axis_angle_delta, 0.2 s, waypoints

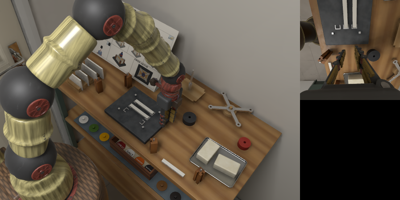R 528 -66 82, 0 1 -100, 100 3 0, 32. Base. Camera -51 -472 1081, 47 41 -78, 68 -73 3

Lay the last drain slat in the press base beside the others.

position: -5.4 -9.0 -0.3; rotation: -0.76 0.33 -0.56 0.8
base: 0.1 0.0 0.0
